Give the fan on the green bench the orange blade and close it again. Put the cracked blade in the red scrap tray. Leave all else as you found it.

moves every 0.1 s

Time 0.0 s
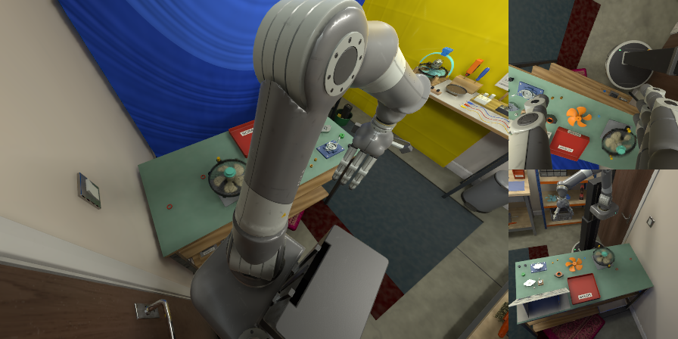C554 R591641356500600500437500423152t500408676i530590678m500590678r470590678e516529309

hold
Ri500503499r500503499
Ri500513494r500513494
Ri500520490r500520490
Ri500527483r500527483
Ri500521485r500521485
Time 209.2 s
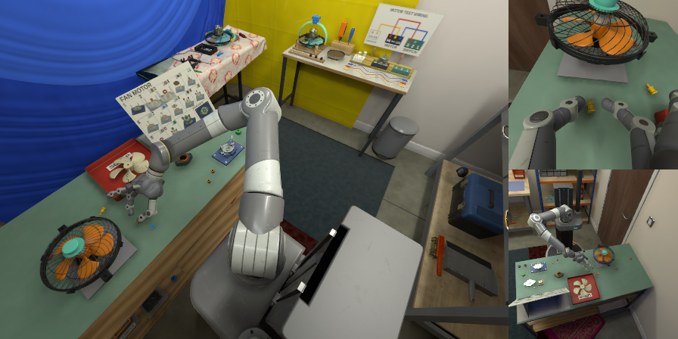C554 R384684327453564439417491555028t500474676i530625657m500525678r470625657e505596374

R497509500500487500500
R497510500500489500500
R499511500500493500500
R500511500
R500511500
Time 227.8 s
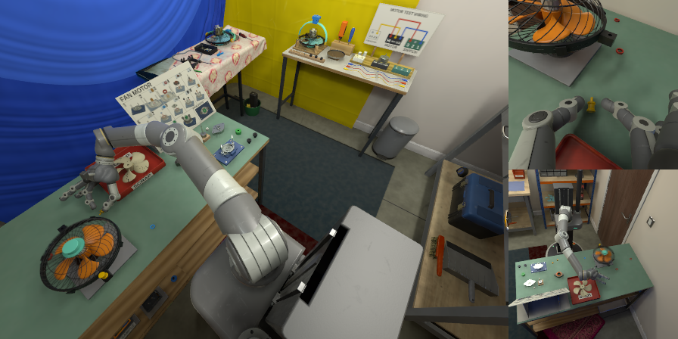C554 R341687338481564426402491517028t500473676i530625657m500524678r470622659e443615357

R500512500
R500509500
R501505500
hold
hold
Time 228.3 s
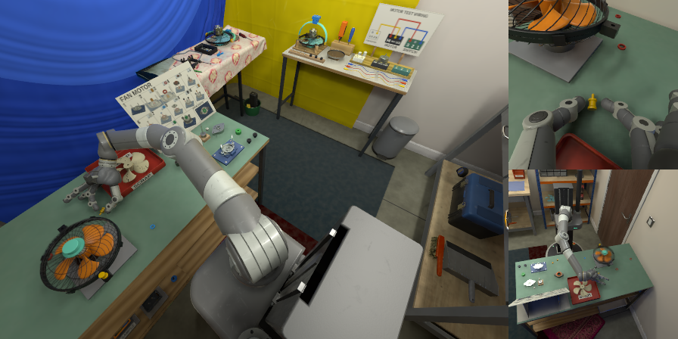C554 R341690338481564426402492517027t500474675i530625657m500524678r470622659e442617357

hold
Rt500504500m500495500r500502498
hold
R500502500500500501500
R499502500t500504500m500495500r500503497
Rt500504500m500495500
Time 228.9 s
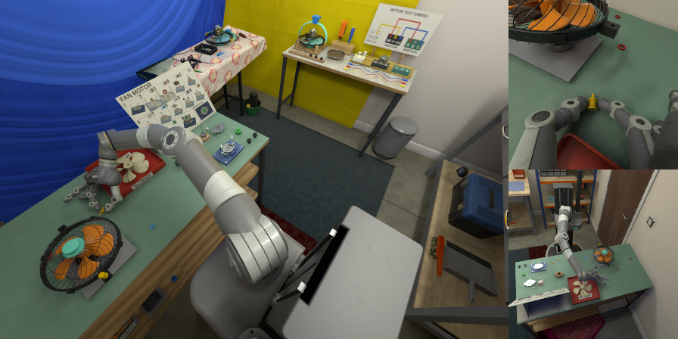C554 R341690338481564425402491517017t500477675i530625657m500518678r470621660e443617357

Rt500504500m500495500
Rt500504500m500495500
Rt500504500m500495500
Rt500504500m500495500
Rt500500501m500499499
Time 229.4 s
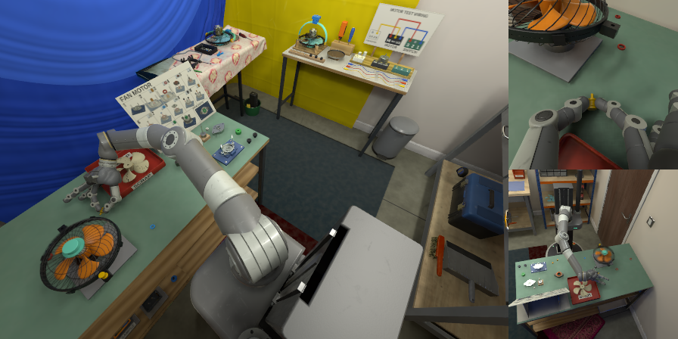C554 R341690338481564425402491517008t500481676i530625657m500513679r470621660e443617357

Rt500502499i500497502m500495497r500502498
Rt500505498i500493506m500491496r500498502
Ri500492506m500492497r500494505
Ri500492506r500492506
Ri500492506r500492506
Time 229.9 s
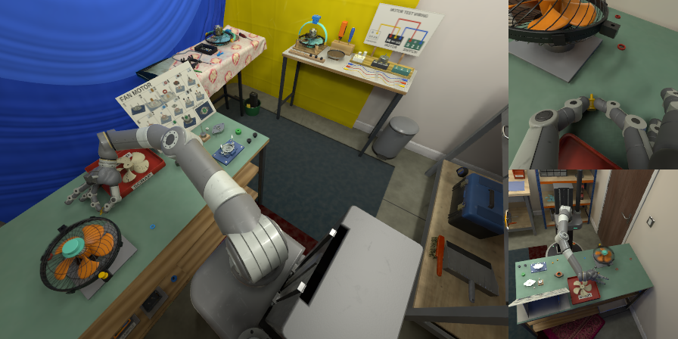C554 R341690338481564425402491517006t500482676i530615664m500511677r470614666e443617357

Ri500492505r500494504
Ri500492505r500494504
R500499500t500505498i500492505
R500493500i500493504r500494504
R500487499502498499500i500493504
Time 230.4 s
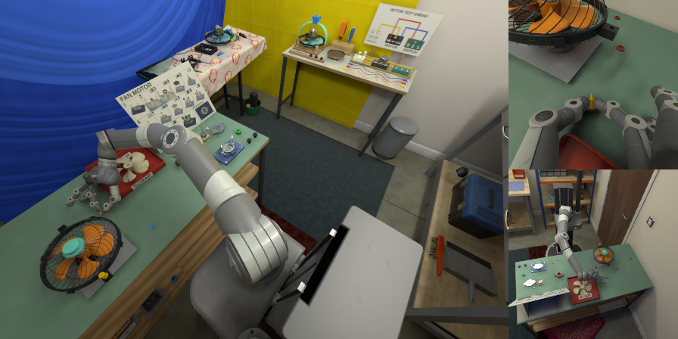C554 R341689338481564426402491517006t500482675i530603671m500511677r470607671e443616357

R500484499506495500500t500504499i500493504m500495499
R500482499509493500500t500502499i500497502m500498499r500501499
R500479499512491500500i500503499m500498499r500504497
R499476499514490501500i500507496
R499476497515489501500i500508496
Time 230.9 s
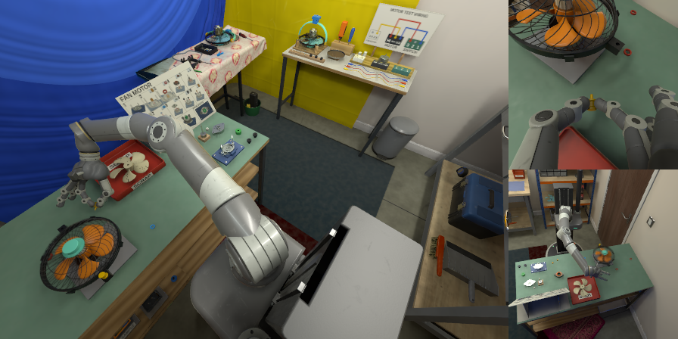C554 R341678338491578438401488499007t500482675i530604672m500512677r470609669e440604353

R499478495515489501500
R498480494514489503500i500504498
R497483491514490504500
R497484489514490504500
R497486487514490505500e503475491
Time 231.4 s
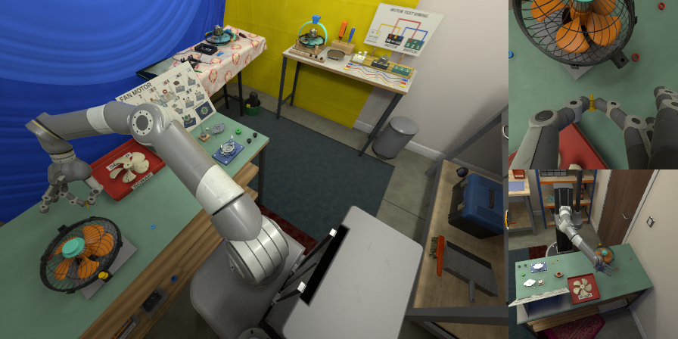C554 R340668334496592461404485476007t500482675i530609669m500512677r470609669e438587346

R497487487514490506500
R497488487513490506500
R497489485513490506500i500501499r500501499
R497490484513490507500
R497490484513490507500
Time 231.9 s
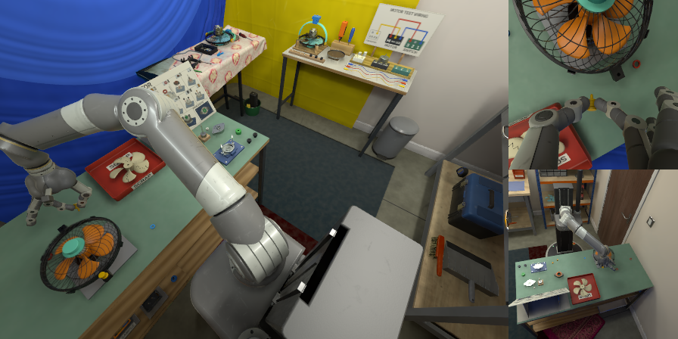C554 R338662326489598484413483454007t500482675i530610668m500512677r470610668e441574340

R496491484513491507500
R496492482513491508500
R497492483513490508500
R497492484513490507500
R496493483513490507500
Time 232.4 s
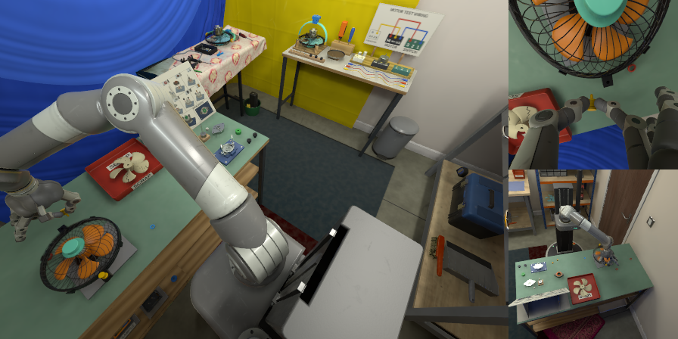C554 R335658318476597505425485435007t500482675i530610668m500512677r470610668e444562332

R496493483513490508500
R497493484513490508500e504483483
R497494483513491508500e503485483
R497499485512492507500
R497507487510492506500
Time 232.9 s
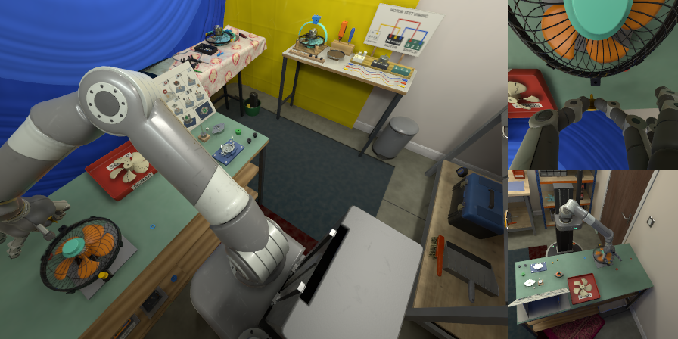C554 R333656309461589522440493420007t500482675i530610668m500512677r470610668e445553322

R498513491507494504500
R500517496
R500514499
hold
hold
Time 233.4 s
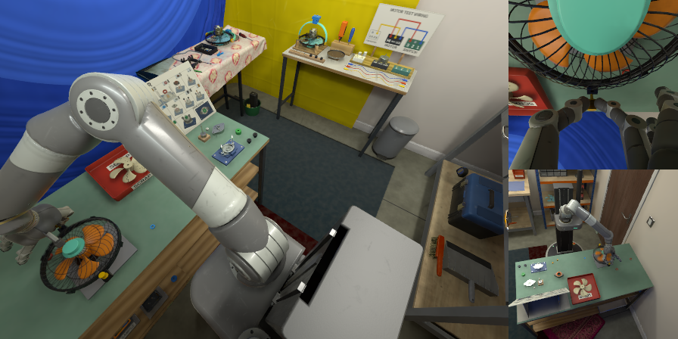C554 R332662307458587524443495418007t500482675i530610668m500512677r470610668e443554319

hold
R501500501
R500501501
R500503500
R500506499
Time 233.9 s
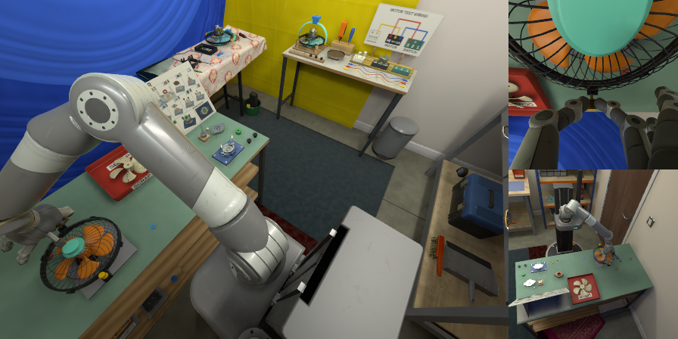C554 R332663307458587524443495418007t500482675i530610668m500512677r470610668e443554320

R500506499
R500505499
R500505499
R501504500
R501503500
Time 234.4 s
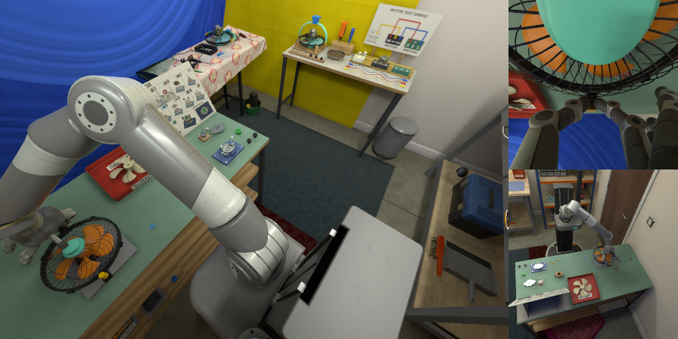C554 R332666307458587524443495418006t500482675i530610668m500512677r470610668e441555319

hold
Rt500502499i500499501m500496499r500498501
Rt500503499i500497502m500495499r500496502
Ri500495503r500495503
R501504500r500496503
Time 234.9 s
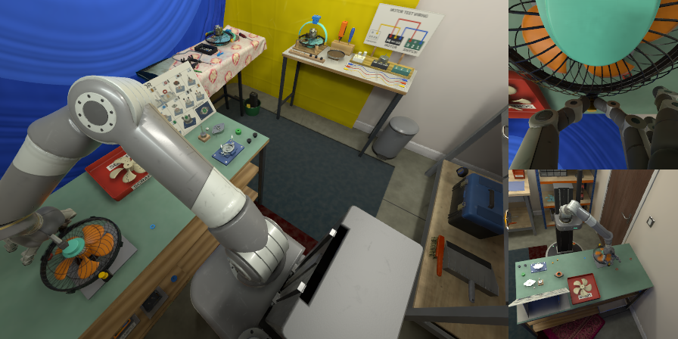C554 R332666307458587524443495418005t500483675i530607670m500511678r470606670e441555319

R502507499i500496502m500495498r500497502
hold
hold
hold
R500501501m500496499
R500500500t500501500m500499500
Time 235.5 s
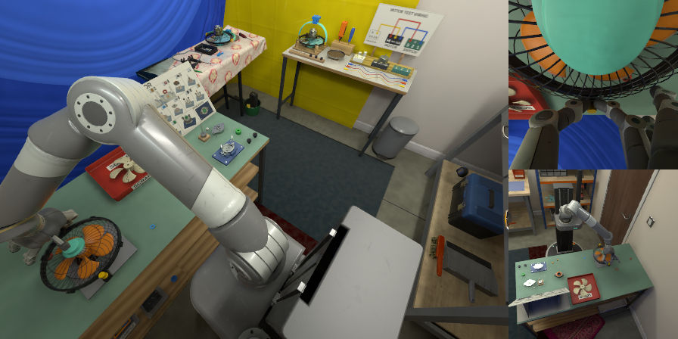C554 R333667306458587524443495418005t500483675i530604672m500511677r470604672e441555319

Rt500499500m500501500
Rt500498500m500502500
R500500501t500496500m500503500
R500499501t500495500m500504500
R500495500t500495500i500510494m500509500r500510494
R500491500t500498501i500514491r500515490
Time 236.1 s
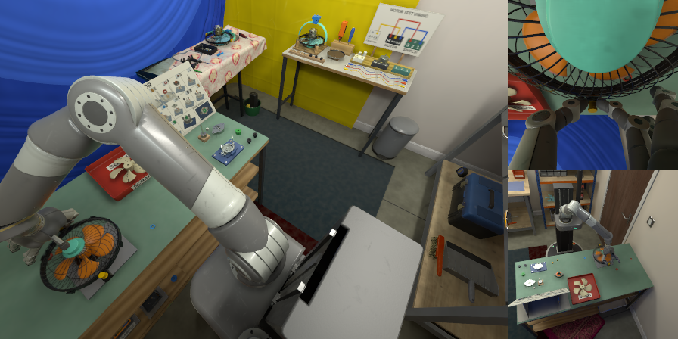C554 R333666306458587524443495418016t500478675i530606671m500517677r470606671e442554319

R500488500t500499501i500515490r500515489
R499489501500500499500i500511491m500502501r500511491
R496492503500501495500i500507494r500507494
R494496505499502493500i500505496r500505496
R494498504498502493500
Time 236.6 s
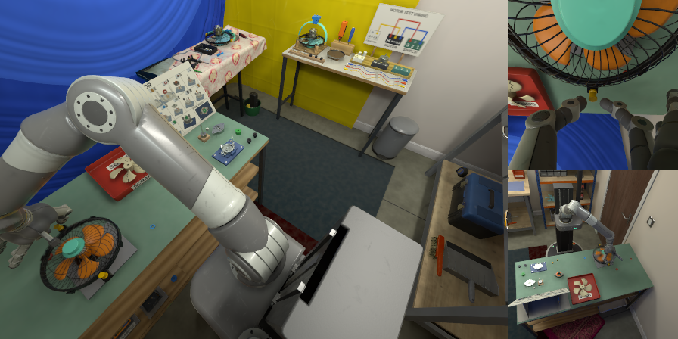C554 R332661308463590524442498419022t500477676i530623658m500522678r470623658e441555319

R496498503498501494500
hold
R499500501
hold
R500500500
Rt500504500m500495500
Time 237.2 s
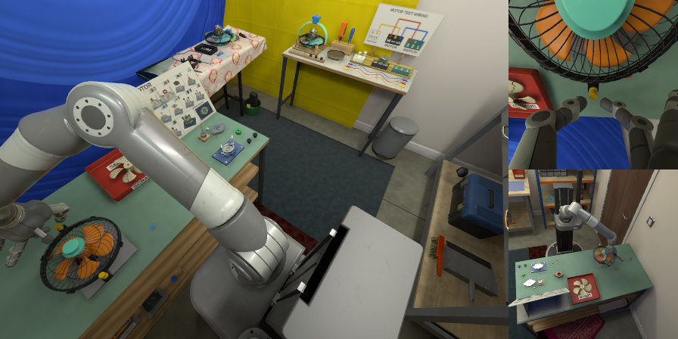C554 R331661308468592523441500419022t500477676i530625657m500522678r470625657e439557319

R499501500t500505500m500494500
R498502500t500505500m500494500
Rt500505500m500494500
Rt500505500m500494500
Rt500505500m500494500
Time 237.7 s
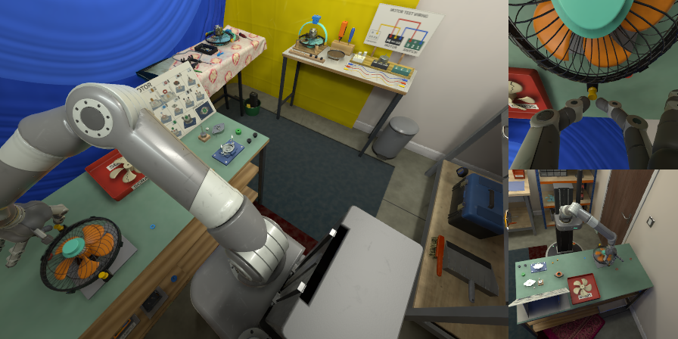C554 R330661308468592523441500419007t500483676i530625657m500514679r470625657e438558319

Rt500505500m500494499
Rt500505500m500495499
Rt500503498m500493497r500499501
Rt500505497i500497502m500490496r500495505
Rt500506497i500494505m500490496r500493506
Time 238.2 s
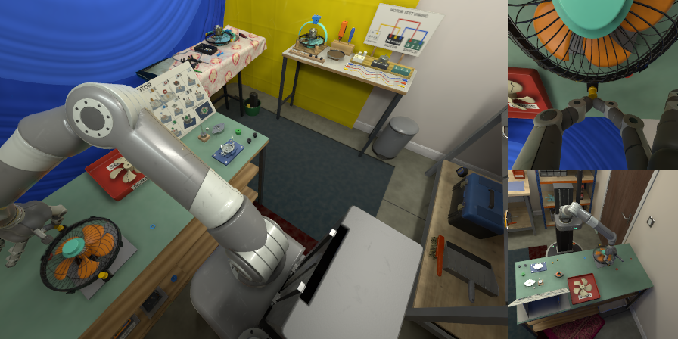C554 R330661308468592523441500419000t500488675i530623658m500507677r470624658e438558319

Ri500493506m500490496r500493506
Rt500507498i500492506m500489496r500493506
R501503500t500508497i500492506m500488495r500492506
R502505500i500492506m500487494
R501506500t500509496i500492505m500486493
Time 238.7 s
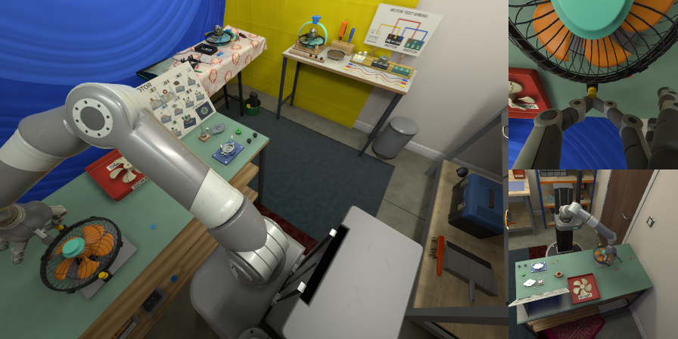C554 R330662308468592523441499419000t500488675i530612667m500506677r470612667e438558319

R499508500t500510496m500485493r500496502
R499508499i500497501m500484493
R501508498t500511495i500497501m500483492r500497502
R502509499500500499500t500512495m500482491r500496502
R503510500i500499501m500481491
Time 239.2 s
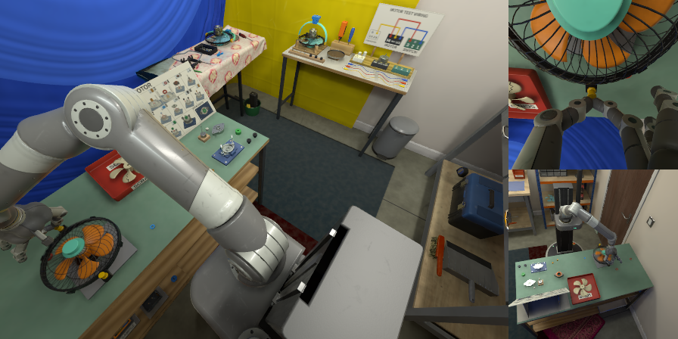C554 R329662308468592523441500419000t500489675i530604671m500506677r470607670e437558319

R502510501t500513495m500480490r500498501
R501511503t500513494m500479489
R500511503t500514494m500478489r500499500
R500511502t500515494i500499501m500477488
R500510500t500515493i500498501m500476487r500498501
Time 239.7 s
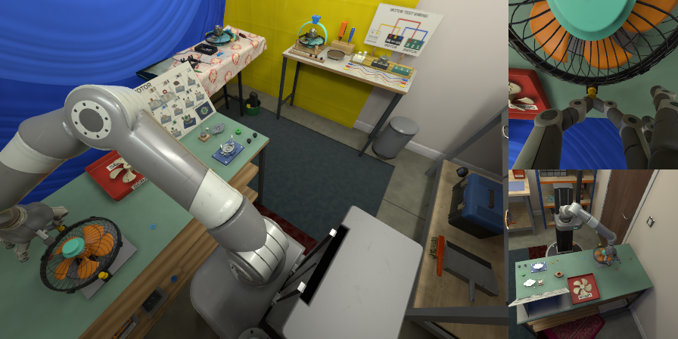C554 R329663308468592523441500419000t500489675i530605672m500506677r470603672e437558319

R502507498t500516492m500475486
Ri500498501m500474485r500498501
Rt500517492i500497501m500473485r500497502
Rt500518491m500472484r500497502
Ri500497501m500471483r500497502
Rr500498501
